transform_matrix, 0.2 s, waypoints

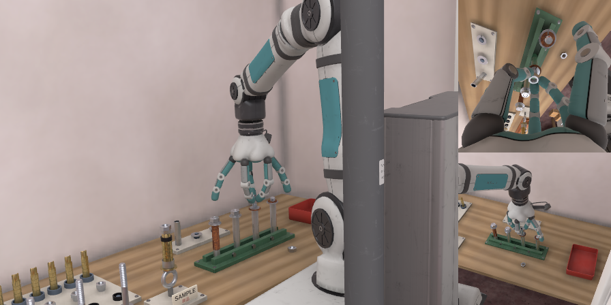R 429 -190 950, 0 0 -100, -79 62 0, 14, tips 0 -16 146, 89 -29 145, 8 11 146, -9 12 147, -89 -29 145. Camera -417 850 1337, 65 -73 -20, -76 -65 -5
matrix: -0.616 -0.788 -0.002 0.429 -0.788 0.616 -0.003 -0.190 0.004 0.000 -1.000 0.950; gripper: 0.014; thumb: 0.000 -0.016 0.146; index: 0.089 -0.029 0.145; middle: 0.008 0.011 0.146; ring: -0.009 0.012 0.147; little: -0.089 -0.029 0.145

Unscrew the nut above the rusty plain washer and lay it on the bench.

matrix: -0.620 -0.785 -0.001 0.430 -0.785 0.620 -0.003 -0.190 0.003 -0.001 -1.000 0.956; gripper: 0.001; thumb: 0.000 -0.008 0.142; middle: 0.006 0.005 0.143; ring: -0.004 0.002 0.141
